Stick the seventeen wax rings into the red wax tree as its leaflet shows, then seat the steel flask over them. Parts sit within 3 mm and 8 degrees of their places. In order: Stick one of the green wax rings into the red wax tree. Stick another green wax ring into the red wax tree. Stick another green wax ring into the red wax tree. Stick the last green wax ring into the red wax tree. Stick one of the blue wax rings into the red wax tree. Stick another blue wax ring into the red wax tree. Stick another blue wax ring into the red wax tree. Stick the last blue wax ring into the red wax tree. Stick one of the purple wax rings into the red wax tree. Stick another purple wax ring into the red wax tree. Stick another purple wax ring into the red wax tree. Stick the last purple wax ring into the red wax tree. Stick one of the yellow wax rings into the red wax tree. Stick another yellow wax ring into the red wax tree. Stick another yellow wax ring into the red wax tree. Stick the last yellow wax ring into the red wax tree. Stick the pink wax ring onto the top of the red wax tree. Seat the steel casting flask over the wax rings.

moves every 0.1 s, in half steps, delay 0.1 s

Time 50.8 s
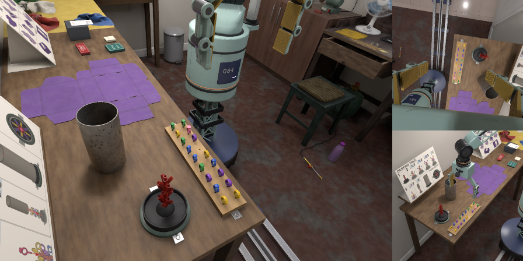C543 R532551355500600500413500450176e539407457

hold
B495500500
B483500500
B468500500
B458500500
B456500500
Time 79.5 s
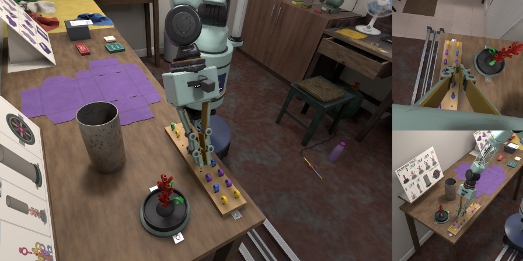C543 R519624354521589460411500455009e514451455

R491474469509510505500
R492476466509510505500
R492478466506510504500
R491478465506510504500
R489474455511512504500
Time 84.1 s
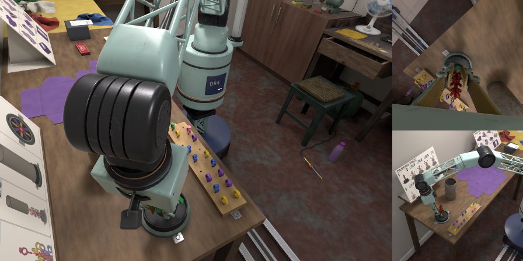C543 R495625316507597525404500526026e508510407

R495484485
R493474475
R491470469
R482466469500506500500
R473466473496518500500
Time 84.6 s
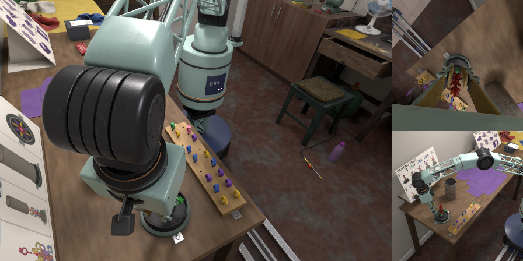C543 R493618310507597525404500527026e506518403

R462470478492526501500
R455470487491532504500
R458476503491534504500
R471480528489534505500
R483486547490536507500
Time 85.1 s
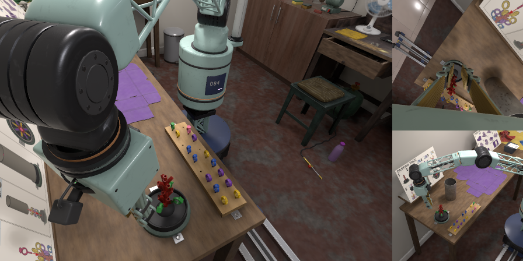C543 R482611307510598516415500552026e500508410

R494490555490536507500
R501494556491534508500
R505494557491534508500
R507494556493534510500
R505496557495534509500
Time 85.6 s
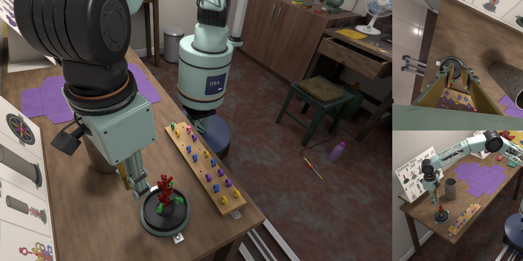C543 R481610322506600504437501578026e502480427

R507498556495534509500
R507498556498534510500
R509498555498534510500
R509500555498534510500
R509500555500534511500
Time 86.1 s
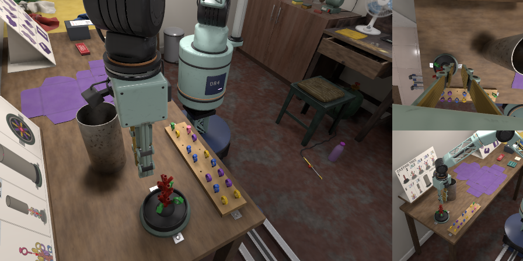C543 R484610338498600498466501594026e508464441

R511502554502534510500
R512502556502534510500
R512500556502534510500
R511500554503534512500
R511502554503534512500
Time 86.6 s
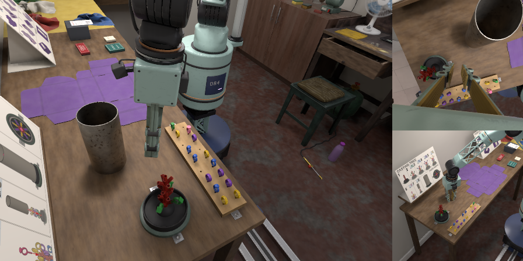C543 R487610353489599499499501600026e514456449

R512504556505534511500
R512506556505536511500
R511506554507536510500
R512504556507534510500
R511508554507534510500
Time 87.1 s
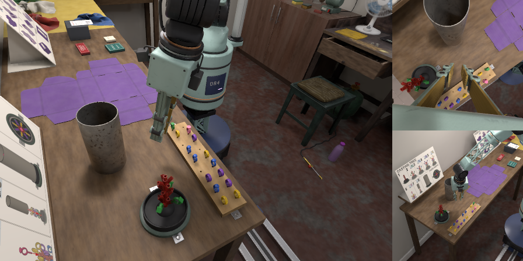C543 R490611369479598506532501595026e520452453

R512510556508534509500
R511512554508536509500
R511512554510536507500
R511514554510534507500
R510518552510534507500
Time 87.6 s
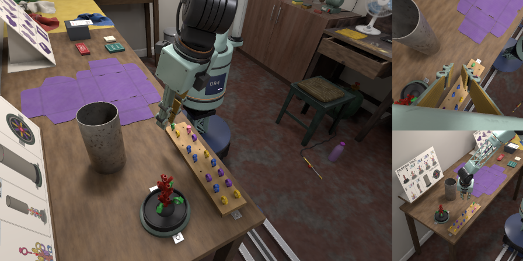C543 R493614384475595518562501579026e522452453

R512524552511536506500
R510528548511536506500
R507536541511534506500
R506542533511530504500
R505550522508520503500
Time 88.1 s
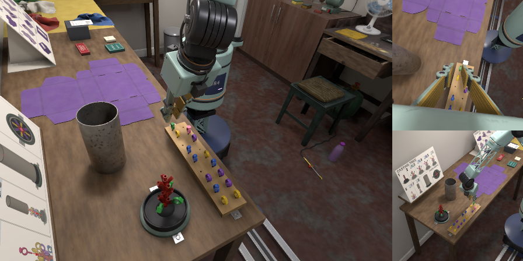C543 R495622397477592533584501555026e522457446

R502550510504508500500
R501544502
R500530500
R503514501
R500504500
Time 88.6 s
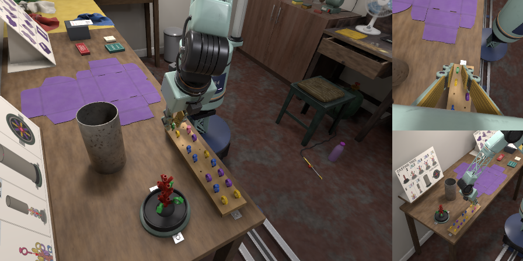C543 R496633399479590537587500549026e521463440

hold
hold
R500500500500500500474
hold
hold
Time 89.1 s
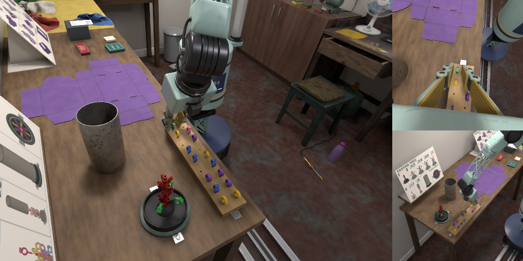C543 R496633399479591537587500549021e521463440

hold
hold
hold
R500492500
R500474500
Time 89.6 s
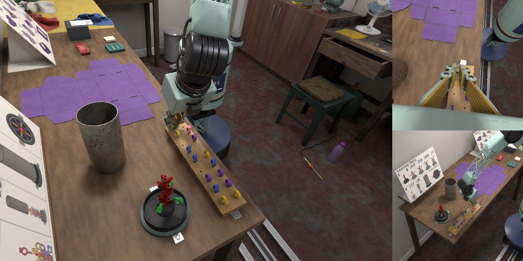C543 R496633399479591537587500550009e521463440

R497458488495496498500
R492452466489488494500
R487456447484482489500
R484468433483478486500
R483480427480476485500
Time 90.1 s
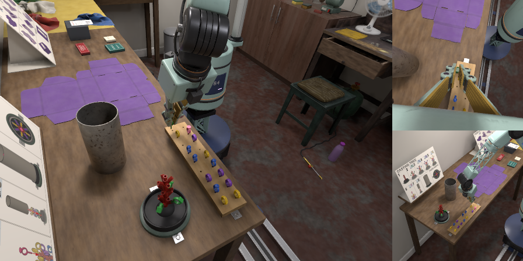C543 R494622391481594527581500558009e519456448

R482488425478476484500
R483490422478476484500
R483494422479474481500
R482496420480474480500
R481498421480476478500
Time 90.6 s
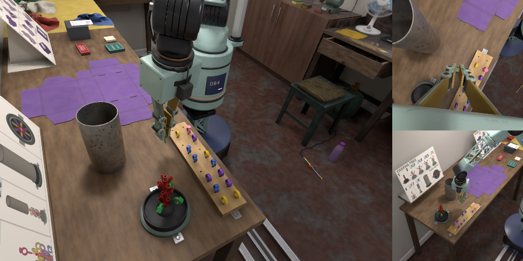C543 R489619370493599508565499576009e511457449

R481498423481476478500
R483498422481476478500
R485500421483476477500
R485500421482476475500
R487502421484476474500
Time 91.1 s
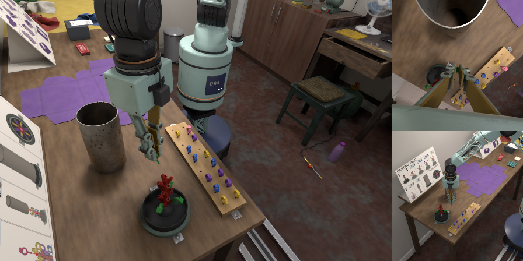C543 R485618348512599496545498589009e500465442

R487504421486476473500
R494510426488480477500
R499514439490486482500
R508516459493492488500
R511516480
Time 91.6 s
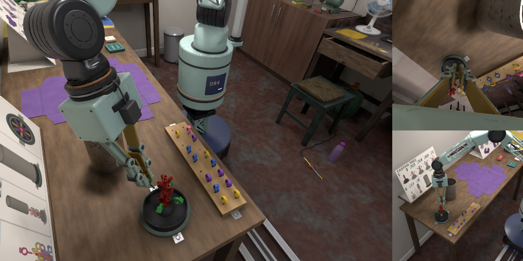C543 R483620329531595492527499596009e490480431

R510512493
hold
hold
hold
hold
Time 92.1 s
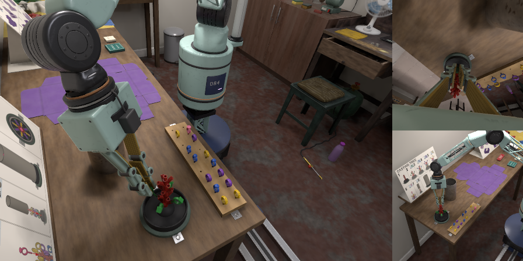C543 R484622328533594490527500596009e490480431

R504504500
R506508499
R508510499
R510510498
R512510497
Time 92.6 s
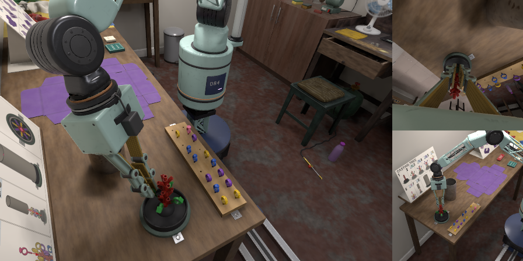C543 R486623328533594491527500596009e491481430

R512514497
R508508499
hold
hold
R504504498500498500517
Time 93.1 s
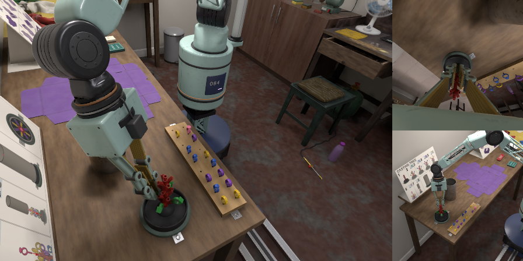C543 R487624327533594490527500596009e491481429

hold
R504504500
hold
hold
hold
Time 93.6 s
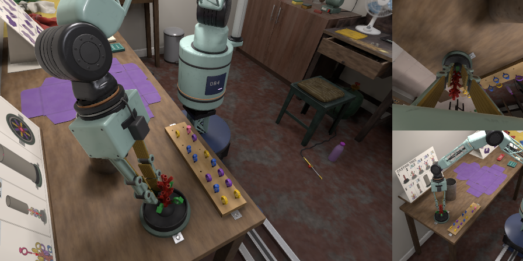C543 R488625327532594491526500596026e492481429

R494494501
R484484503
R475474509
R473468512
R485470520502506504500
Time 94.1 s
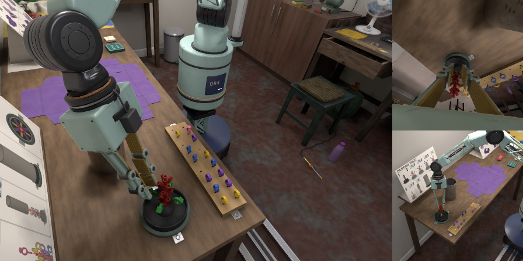C543 R483620329533594490526501596026e490479432

R507480532505512511500
R526488539505518517500
R533496540510522522500
R535496539512524523500
R538498536513524525500
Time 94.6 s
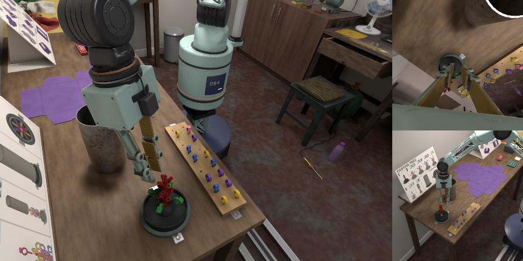C543 R489617339517598491543500590026e501467440

R538500536515522524500
R539502535514522522500
R538504536516524521500
R540500537518524521500
R539504535518524521500
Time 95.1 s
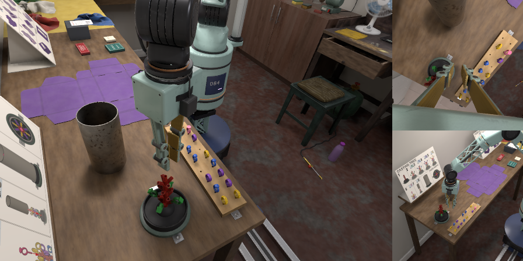C543 R499617349497600502562500578026e516463441

R538506536520522520500
R538508536520522520500
R537510534521524517500
R537512534521524517500
R537518534522524516500
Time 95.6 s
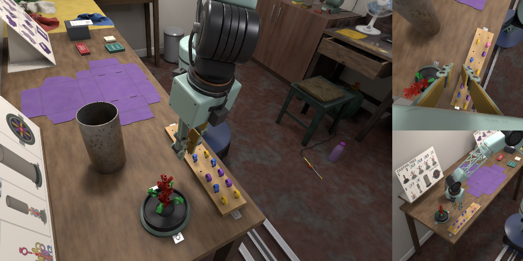C543 R509619358483597520578501562026e527467436

R536524532522522514500
R529532527520520511500
R520544520517516508500
R508550509
R503544501
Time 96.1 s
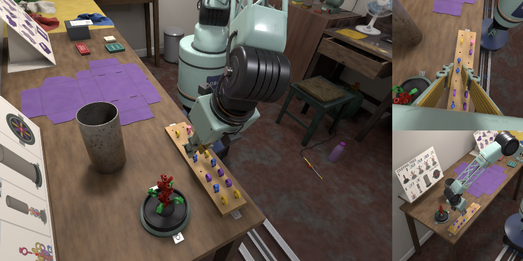C543 R515629364479591536587501549026e533478426

R500530500
R500516500
hold
hold
R500500500
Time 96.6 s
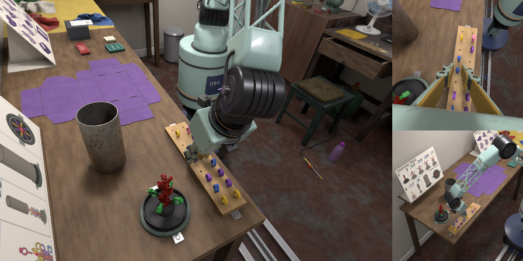C543 R515633364479591536587500550026e533480424

hold
R500500500500500500474
hold
hold
hold
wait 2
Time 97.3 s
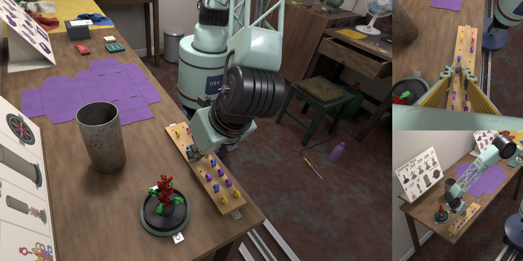C543 R515633364479591536587500550011e533480424

hold
hold
R500492500
R500474500
R497458497494500496500
R489450490485500491500
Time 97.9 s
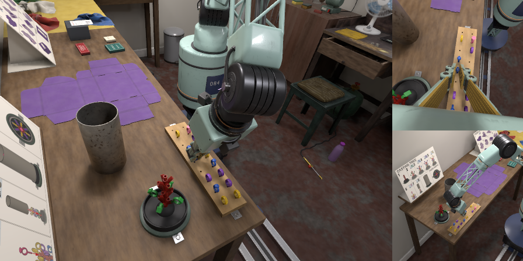C543 R515630364479591536587500550011e532477427

R481452482478502486500
R471460473473502483500
R464468468470500482500
R461472465470500482500
R460476463470500482500
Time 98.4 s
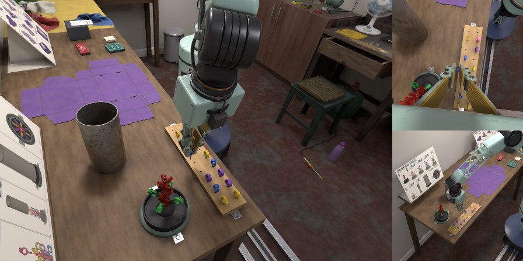C543 R508619358491598515587500549011e522463440

R460480463470500482500
R460484463469500483500
R458486459469500483500
R458486459469500483500
R459490457469500483500
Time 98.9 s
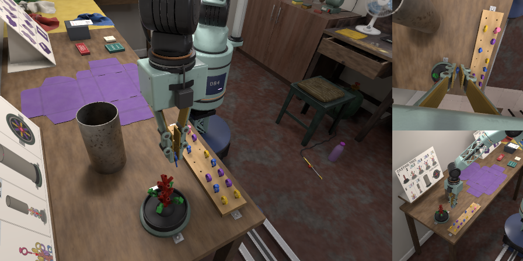C543 R497614347507599489587500550011e510457448

R464494457471500484500
R470502456477500488500
R481508462485502491500
R496512476492502497500
R503512488
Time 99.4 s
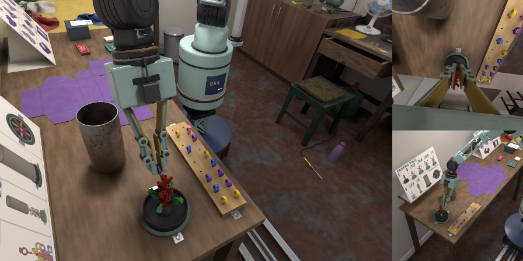C543 R490614337517594471587499549011e501459448

hold
hold
hold
hold
hold
R503502497
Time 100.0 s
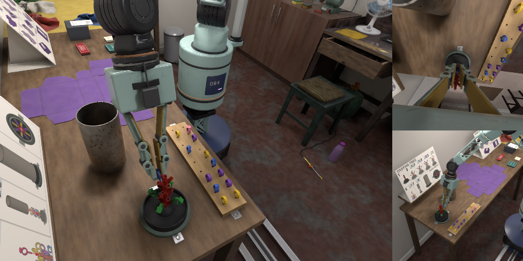C543 R490615336517594470587500549011e502459448

R504504494
R505508491
R505510491
R505512491
R507512490
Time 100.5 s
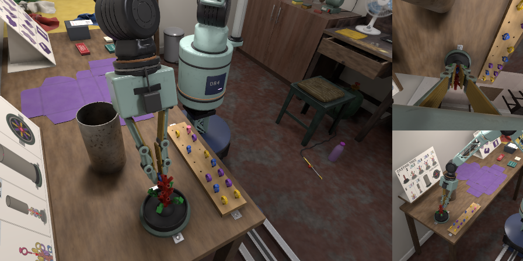C543 R491617334517594470587500549011e502461445

R504508494
hold
hold
R503504497500500500516
hold
